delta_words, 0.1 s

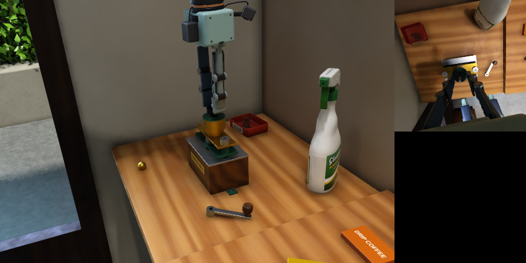R 12 281 746, 0 100 0, 46 0 -89, 37. Base. Camera 466, -3 43 90, 100 7 0

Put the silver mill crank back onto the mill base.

R up 32 near 6 ccw 11
